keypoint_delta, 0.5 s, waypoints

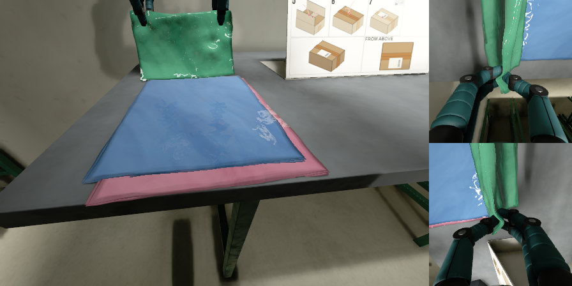R 15 4 463, -1 100 1, -3 -1 100, 0, tips 0 -9 144, 12 3 146, -12 3 146. L -165 5 457, -1 100 0, 3 0 -100, 0, tips 0 10 144, 12 -2 145, -12 -2 146. Base. Head -7 40. Camera 130, 0 65 76, 100 0 0

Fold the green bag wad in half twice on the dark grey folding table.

R502498500500500499500500499t500522488i500480489m500481489 L499498500499500498499500498t500476486i500517491m500518490 B500500500 E501500
